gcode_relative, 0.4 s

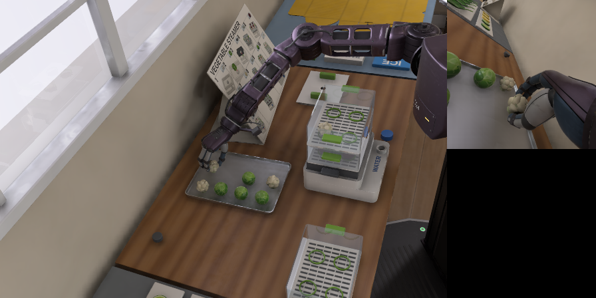R 692 -100 47, 27 14 -95, 84 44 31, 33, tips 13 16 104, 21 62 105, 5 62 105, -8 35 48, -18 34 44. Base. Camera 671 945 1057, -1 -74 -67, -98 13 -13

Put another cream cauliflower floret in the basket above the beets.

G91 G1 X-59.2 Y19.3 Z70.2 A0.0 B-0.4 C11.0 S18.3
M100 (ring) -1.0 0.9 -0.7
M100 (little) -0.5 1.7 -1.6
